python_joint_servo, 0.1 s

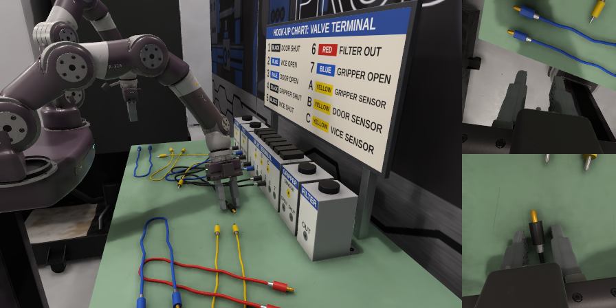R joints -20 51 21 72 -34 45 127, 520 -115 17, 7 -40 -92, -99 -16 -1, 30. L joints 52 8 17 122 -1 33 -41, 246 426 163, 0 1 -100, 18 -98 -1, 30. Torso joints 734. Base. Camera 345 -841 448, 23 91 -35, 97 -25 -1
right.servo_j([-0.348, 0.897, 0.364, 1.259, -0.591, 0.789, 2.222])
right.gripper.move(0.030)
left.servo_j([0.902, 0.139, 0.290, 2.132, -0.015, 0.568, -0.712])
left.gripper.move(0.030)
torso.move(0.734)
base.move(0.000, 0.000, 0.000)

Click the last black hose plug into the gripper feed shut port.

right.servo_j([-0.352, 0.898, 0.361, 1.256, -0.587, 0.796, 2.221])
right.gripper.move(0.000)
